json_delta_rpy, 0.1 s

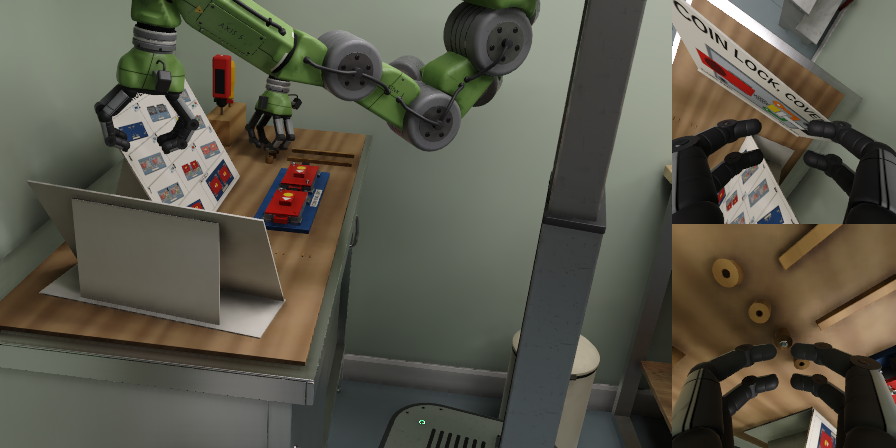R 628 -159 34, 7 19 -98, -93 37 0, 13, tips 18 -14 131, 18 15 131, -18 14 131, -18 -14 131. L 522 559 265, 11 9 -99, 75 65 14, 45, tips 18 31 131, 18 -30 131, -18 -30 131, -18 29 130. Base. Camera -54 1448 621, 26 -87 -41, -95 -32 6

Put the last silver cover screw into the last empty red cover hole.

{"right": {"position": {"x": 0.2, "y": 0.2, "z": -1.9}}, "left": {"grip": 0.35}}
